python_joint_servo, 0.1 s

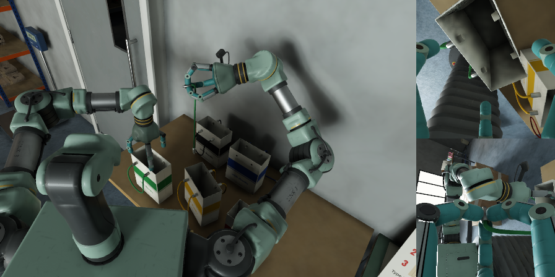R joints 90 43 -55 87 -70 84 -58, 519 -90 1371, 0 94 -34, -9 -34 -94, 7, tips 0 -12 132, 9 5 132, -10 6 132. L joints 100 19 -95 96 -114 106 2, 493 47 1090, -1 0 -100, 76 -65 0, 121, tips 0 69 146, 59 -35 147, -59 -34 147. Torso joints 453. Base. Camera -170 -163 1801, 73 0 -68, 5 -100 6
right.servo_j([1.574, 0.742, -0.957, 1.515, -1.228, 1.460, -1.012])
right.gripper.move(0.007)
right.move_thumb(0.000, -0.012, 0.132)
right.move_index(0.009, 0.005, 0.132)
right.move_middle(-0.010, 0.006, 0.132)
left.servo_j([1.746, 0.338, -1.660, 1.668, -1.993, 1.847, 0.029])
left.gripper.move(0.121)
left.move_thumb(0.000, 0.069, 0.146)
left.move_index(0.059, -0.035, 0.147)
left.move_middle(-0.059, -0.034, 0.147)
torso.move(0.453)
base.move(0.000, 0.000, 0.000)

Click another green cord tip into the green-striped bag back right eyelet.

right.gripper.move(0.006)
right.move_thumb(0.000, 0.005, 0.119)
right.move_index(-0.013, -0.007, 0.111)
right.move_middle(0.012, -0.007, 0.111)
left.servo_j([1.725, 0.357, -1.669, 1.684, -2.007, 1.829, 0.036])
left.gripper.move(0.122)
left.move_thumb(0.000, 0.069, 0.147)
left.move_middle(-0.060, -0.034, 0.147)
